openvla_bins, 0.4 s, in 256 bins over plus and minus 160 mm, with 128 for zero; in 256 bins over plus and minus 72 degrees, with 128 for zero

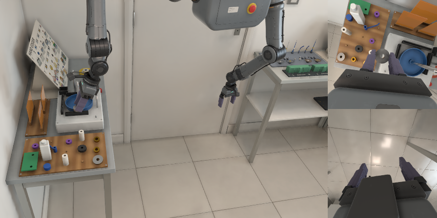R 417 -39 2045, -8 79 61, 87 -24 43, 94. L -363 -15 1303, -49 77 41, -31 -59 74, 38. Base. Camera 1777, 8 -79 -61

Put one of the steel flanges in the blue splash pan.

128 128 128 128 128 128 255 114 54 164 126 146 142 0 128 128 128
